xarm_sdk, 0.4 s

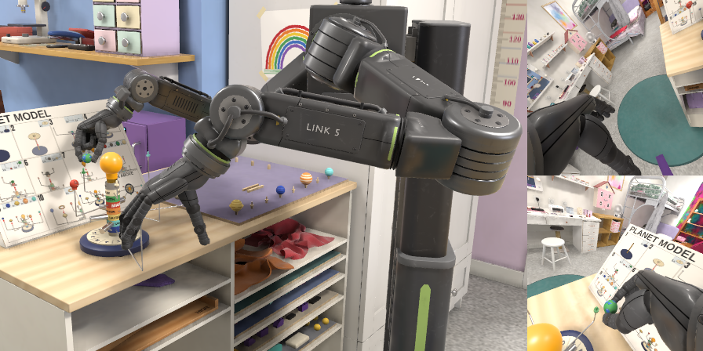R 623 -48 182, 0 44 -90, 100 -2 -1, 8, tips 13 26 104, 13 55 105, 5 38 53, -8 36 47, -18 35 43. L 287 471 216, 0 0 -100, -99 -17 0, 81, tips 13 10 103, 18 -89 104, 3 -90 105, -11 -90 102, -24 -88 86. Base. Camera 57 1223 525, 13 -95 -27, -99 -14 2
right.set_servo_cartesian([622.5, -48.0, 182.4, -179.6, -25.9, 88.5])
right.set_gripper_position(87)
right.move_thumb(12.9, 25.5, 104.4)
right.move_index(12.7, 54.8, 105.1)
right.move_middle(5.2, 37.9, 53.1)
right.move_ring(-8.5, 36.2, 47.3)
right.move_little(-18.3, 35.1, 43.0)
left.set_servo_cartesian([287.0, 471.0, 216.3, -179.8, 0.1, -80.1])
left.set_gripper_position(850)
left.move_thumb(12.7, 10.3, 103.3)
left.move_index(17.7, -89.1, 104.2)
left.move_middle(3.3, -89.6, 105.2)
left.move_ring(-10.5, -90.1, 102.1)
left.move_little(-23.7, -87.9, 85.7)
base.move(0.0, 0.0, 0.0)

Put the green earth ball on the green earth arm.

right.set_servo_cartesian([622.7, -36.2, 181.9, -179.3, -25.5, 88.4])
right.set_gripper_position(0)
right.move_thumb(13.5, 32.2, 102.5)
right.move_index(13.4, 48.4, 103.3)
right.move_middle(5.2, 36.9, 55.0)
right.move_ring(-8.5, 35.2, 49.3)
right.move_little(-17.4, 34.3, 43.8)
left.set_servo_cartesian([286.9, 471.4, 216.1, -179.8, 0.1, -80.1])
base.move(0.0, 0.1, 0.0)
